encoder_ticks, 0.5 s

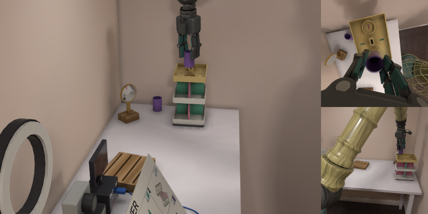R joints 153 25 1 93 -32 -62 111, 747 -466 307, -2 -10 -99, -96 28 -1, 40. Torso joints 589. Base. Camera 281 1058 765, 33 -86 -40, -93 -36 0
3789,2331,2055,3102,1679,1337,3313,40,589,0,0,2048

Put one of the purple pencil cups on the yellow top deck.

3782,2331,2049,3114,1678,1352,3312,38,589,0,0,2048
